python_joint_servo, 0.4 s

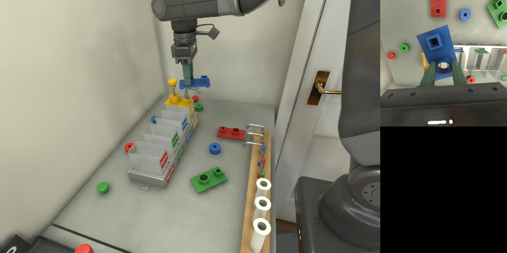R joints 16 32 63 -1 85 -22, 564 -212 238, 0 -1 -100, -12 99 -1, 30. Torso joints 454. Base. Camera 342 376 516, 29 -74 -61, -95 -32 -7
arm.servo_j([0.274, 0.562, 1.100, -0.009, 1.481, -0.391])
arm.gripper.move(0.030)
torso.move(0.454)
base.move(0.000, 0.000, 0.000)

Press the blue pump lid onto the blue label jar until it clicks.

arm.servo_j([0.195, 0.681, 1.024, -0.005, 1.439, -0.093])
arm.gripper.move(0.015)
